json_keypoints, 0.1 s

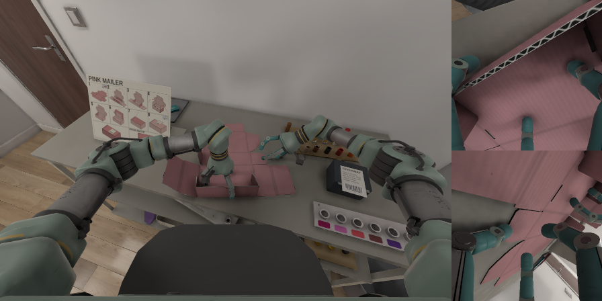R 587 -175 34, -1 76 -65, -1 65 76, 44, tips 0 -30 146, 26 15 147, -26 15 147. L 454 11 21, -10 -7 -99, 1 100 -7, 117, tips 0 65 147, 65 -34 145, -54 -30 147. Base. Head 0 49. Camera 99 -2 616, 66 0 -75, 0 -100 0
{"right": {"points": [588.8, -266.4, 111.8, 587.8, -195.8, 9.5, 587.0, -154.1, 58.6], "thumb": [0.0, -30.0, 146.4], "index": [26.2, 15.0, 147.1], "middle": [-26.3, 15.2, 146.9]}, "left": {"points": [465.8, 19.3, 140.4, 454.6, 79.9, 16.7, 453.9, -57.2, 25.9], "thumb": [0.0, 65.2, 146.7], "index": [64.7, -34.2, 144.7], "middle": [-54.1, -29.9, 147.1]}, "base": [0.0, 0.0, 0.000], "head": [0.003, 0.851]}

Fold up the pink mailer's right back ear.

{"right": {"points": [589.4, -263.8, 114.6, 587.9, -192.9, 12.4, 587.1, -150.9, 62.5], "thumb": [0.0, -32.0, 147.3], "index": [26.3, 15.1, 147.0], "middle": [-26.4, 15.3, 146.8]}, "left": {"points": [466.6, 21.2, 124.3, 451.7, 82.8, 0.7, 453.0, -56.7, 10.2], "thumb": [0.0, 69.2, 146.7], "index": [57.5, -33.1, 147.2], "middle": [-57.6, -33.3, 146.8]}}
